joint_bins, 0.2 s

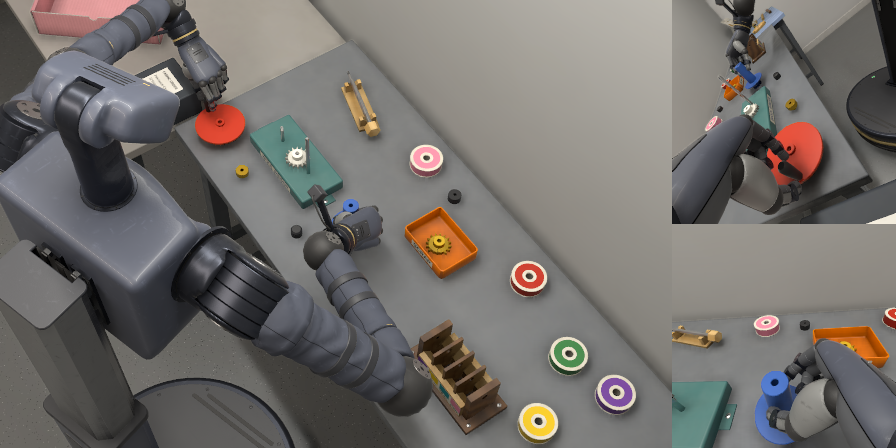R joints 25 43 -68 115 -12 -60 130, 490 -105 78, 37 56 -74, 83 -55 0, 16, tips 15 24 124, 16 67 125, 6 43 71, -10 40 63, -21 39 57. L joints 50 36 -44 40 98 -94 -113, 539 331 62, -3 -13 -99, 25 96 -14, 16, tips 15 -25 125, 15 -69 126, 7 -44 74, -10 -40 66, -21 -39 60. Torso joints 816. Base. Camera -386 -749 1732, 43 33 -84, 62 -79 0

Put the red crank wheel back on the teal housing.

130 129 130 133 132 124 125 4 128 128 128 128 128 128 128 128 126 128 128 127 128 128 127 128 128 128 128 128 128 128 43 128 128 128 128 128 128 128 128 128 128 128 128 128 128 128 128 128 128 128
